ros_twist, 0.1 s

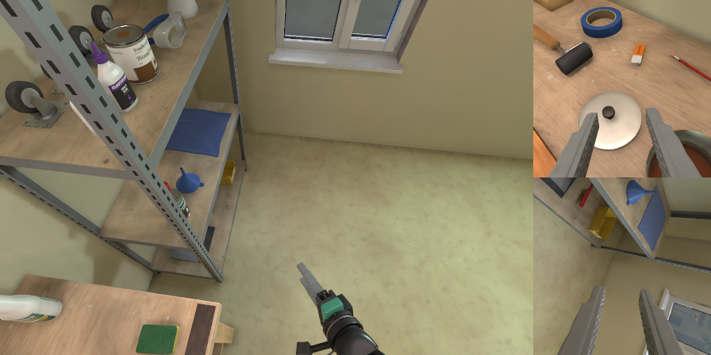R 381 -137 1070, 82 14 -56, 55 9 83, 34. L -3 581 1000, -35 70 -62, 90 44 -1, 47. Base. Camera 268 -17 1709, 53 -13 -84, -24 -97 0

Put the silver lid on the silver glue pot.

right_twist: {linear: {x: 0.000, y: 0.000, z: 0.000}, angular: {x: 0.00, y: 0.00, z: 0.00}}
right_gripper: {position: 0.034}
left_twist: {linear: {x: -0.005, y: 0.001, z: 0.001}, angular: {x: -0.04, y: -0.02, z: -0.02}}
left_gripper: {position: 0.047}
cmd_vel: {linear: {x: 0.000, y: 0.000}, angular: {z: 0.00}}
